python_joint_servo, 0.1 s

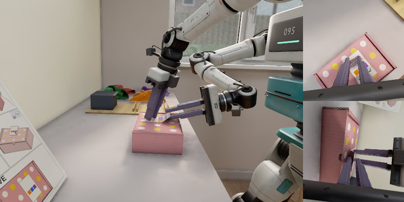R joints 73 10 -115 115 -4 -109 25, 499 -24 87, 96 -6 -26, 26 -2 97, 14. L joints 107 7 -120 79 103 -52 33, 562 -26 80, 26 -18 -95, -57 -82 0, 22. Torso joints 324. Camera 584 652 277, -3 -98 -21, -100 3 3
right.servo_j([1.279, 0.178, -2.010, 2.002, -0.078, -1.905, 0.432])
right.gripper.move(0.014)
left.servo_j([1.870, 0.122, -2.089, 1.371, 1.804, -0.908, 0.576])
left.gripper.move(0.022)
torso.move(0.324)

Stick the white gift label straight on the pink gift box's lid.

left.servo_j([1.868, 0.119, -2.091, 1.368, 1.802, -0.907, 0.576])
